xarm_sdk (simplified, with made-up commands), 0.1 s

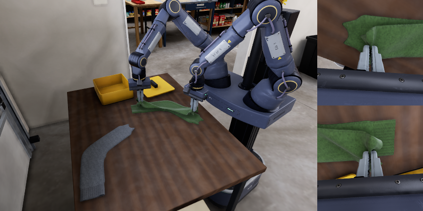R 516 -276 51, 0 0 -100, 92 -40 0, 3. L 341 -45 51, 0 0 -100, 17 -99 0, 4. Base. Camera 950 507 631, -47 -67 -57, -81 58 -1
right.set_servo_cartesian([515.6, -275.9, 51.3, 180.0, 0.0, 66.3])
right.set_gripper_position(24)
left.set_servo_cartesian([340.8, -44.6, 51.1, -179.7, 0.0, 9.7])
left.set_gripper_position(27)
base.move(0.0, 0.0, 0.0)

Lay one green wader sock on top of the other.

right.set_servo_cartesian([525.5, -268.7, 32.3, 179.9, -0.1, 66.2])
right.set_gripper_position(0)
left.set_servo_cartesian([350.6, -37.3, 31.5, -179.8, -0.1, 9.7])
left.set_gripper_position(37)
